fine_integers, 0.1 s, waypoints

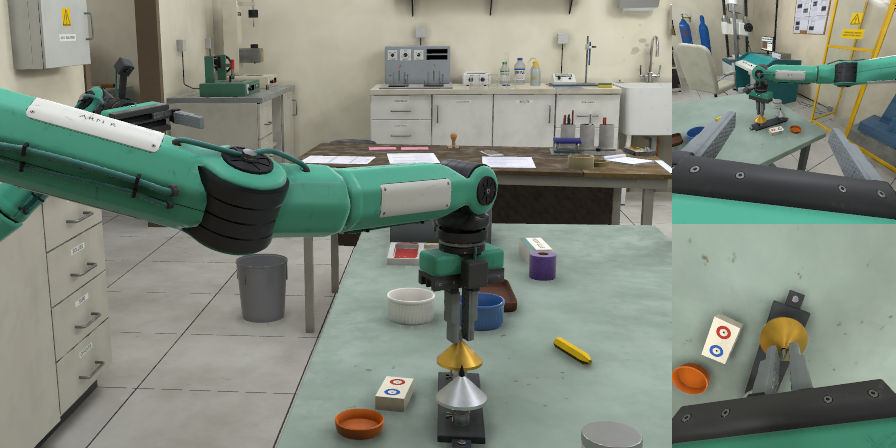R 779 -372 86, 0 0 -100, 99 -16 0, 13. L 550 115 348, 24 -97 -7, -97 -24 -9, 110. Camera 9 -1286 509, 51 83 -22, 85 -53 -1
77880,-37175,8648,-23927,-20350,-40,1274,54962,11482,34811,14106,-12067,14093,11000

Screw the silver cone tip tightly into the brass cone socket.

77881,-37199,8701,-18621,-25276,-31,1274,54935,11367,34830,14098,-12075,14103,11000
